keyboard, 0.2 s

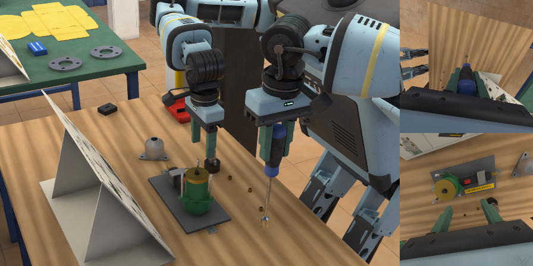R 21 694 1099, 0 100 0, -45 0 89, 65. L 142 516 802, -1 100 0, -90 -1 -44, 29. Base. Camera 849, 1 51 86, 100 -2 0

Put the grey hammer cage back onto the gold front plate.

R> d12 f12 w50 L> x29
